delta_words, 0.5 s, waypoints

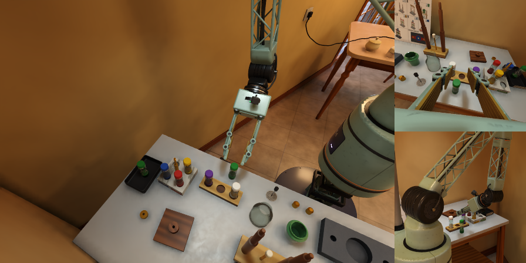R 129 614 396, -32 58 -75, -92 -1 39, 50. Camera 771, -2 76 64, 100 2 0

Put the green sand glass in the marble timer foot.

R right 6 down 79 near 1 ccw 2
